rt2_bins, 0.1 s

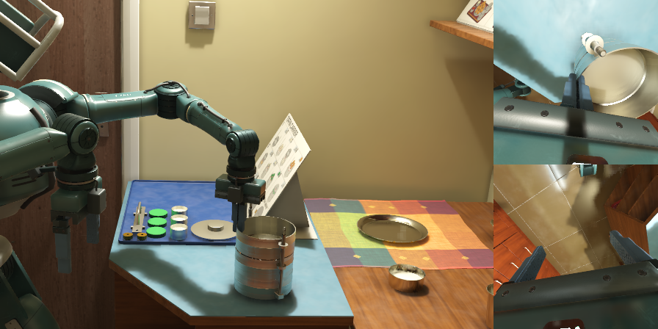R 333 -259 275, 1 1 -100, 0 100 1, 110. L 527 221 146, 0 1 -100, 99 -15 0, 2. Base. Camera 786 -1288 797, -15 94 -31, 98 18 5

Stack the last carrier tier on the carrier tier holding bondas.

0 128 128 128 128 128 128 0 128 128 128 128 128 128 255 128 128 128
